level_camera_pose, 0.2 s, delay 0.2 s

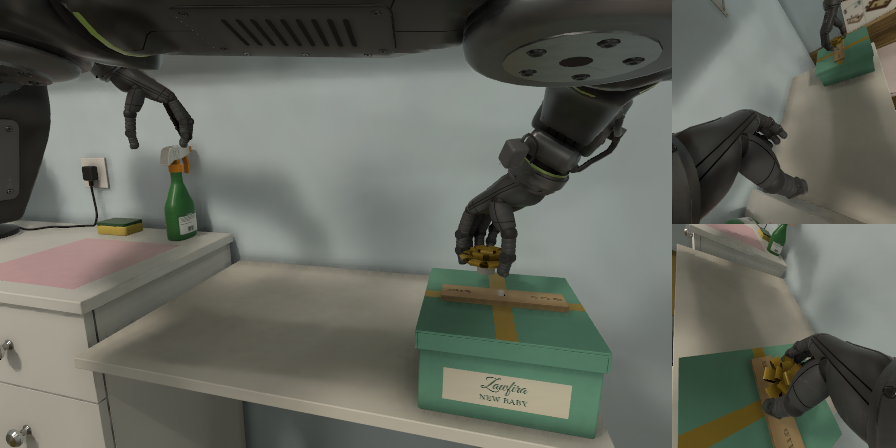R 186 169 506, -8 99 -11, -40 7 92, 51, tips 13 8 105, 18 73 105, 3 71 106, -11 67 102, -23 69 92. L -282 14 676, 0 100 0, -92 0 -38, 59, tips 12 -3 105, 18 -75 106, 3 -75 105, -11 -76 103, -23 -77 91. Base. Camera 326, 0 22 97, 100 2 0
R546542376492599489460507592051t500500500i500500500m500500500r500500500l500500500 L429503419500600500408500462059t500500500i500500500m500500500r500500500l500500500 B500500500

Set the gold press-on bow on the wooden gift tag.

R550545375493599489452507588037t500512499i500491500m500499500r500499500
